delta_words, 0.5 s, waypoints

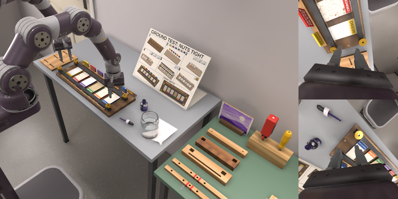R -152 909 1025, 0 100 0, -99 0 -14, 40. L -472 908 1338, 0 100 0, -95 0 -30, 40. Base. Camera 1828, 1 68 74, 100 -2 0

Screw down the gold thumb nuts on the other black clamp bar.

R left 19 up 5 near 21 ccw 61 L left 20 up 6 near 20 ccw 61
